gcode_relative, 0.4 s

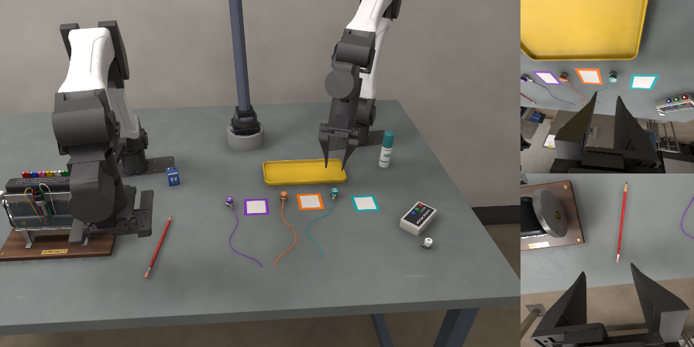R 398 -295 114, -6 3 -100, 6 100 2, 75. L 259 159 77, 42 -24 -88, 43 90 -4, 33. Camera 1023 -174 656, -79 16 -59, 21 98 -1

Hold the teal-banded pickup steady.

T2 G91 G1 X0.3 Y0.0 Z-7.9 A0.1 B-0.1 C0.1 S33.5
